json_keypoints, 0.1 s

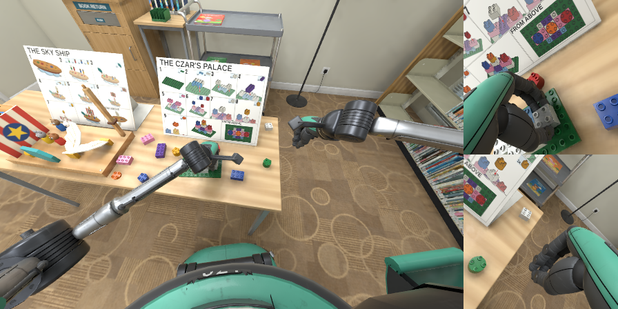R 438 -272 134, 0 0 -100, 99 -14 0, 0, tips 15 41 124, 24 50 125, 6 50 125, -10 41 60, -21 40 55. L 459 15 27, 1 0 -100, -99 16 -1, 27, tips 14 -25 124, 24 -67 126, 5 -66 126, -10 -43 56, -22 -42 51. Base. Camera 139 -9 529, 57 -8 -82, -12 -99 2
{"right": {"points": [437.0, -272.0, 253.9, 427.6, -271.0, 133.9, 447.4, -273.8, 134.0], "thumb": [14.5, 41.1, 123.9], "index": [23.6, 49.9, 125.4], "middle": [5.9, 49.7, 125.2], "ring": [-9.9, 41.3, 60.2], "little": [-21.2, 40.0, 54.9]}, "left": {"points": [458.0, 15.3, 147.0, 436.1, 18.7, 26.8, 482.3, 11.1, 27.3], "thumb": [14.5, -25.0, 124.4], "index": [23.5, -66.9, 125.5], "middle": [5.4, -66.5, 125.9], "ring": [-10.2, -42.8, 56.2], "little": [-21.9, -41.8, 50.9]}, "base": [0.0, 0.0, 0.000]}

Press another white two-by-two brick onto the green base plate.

{"right": {"points": [436.9, -272.1, 253.8, 427.5, -271.1, 133.8, 447.3, -273.9, 133.9], "thumb": [14.4, 43.8, 123.1], "index": [23.0, 49.2, 124.6], "middle": [6.5, 47.9, 123.9], "ring": [-10.5, 41.9, 60.3], "little": [-20.7, 40.0, 55.1]}, "left": {"points": [459.2, 16.2, 157.2, 436.7, 19.7, 36.9, 484.4, 11.8, 37.5], "thumb": [14.5, -24.7, 124.3], "index": [23.6, -68.4, 125.5], "middle": [4.9, -67.9, 125.9], "ring": [-10.5, -42.3, 56.1], "little": [-21.3, -41.0, 51.6]}}
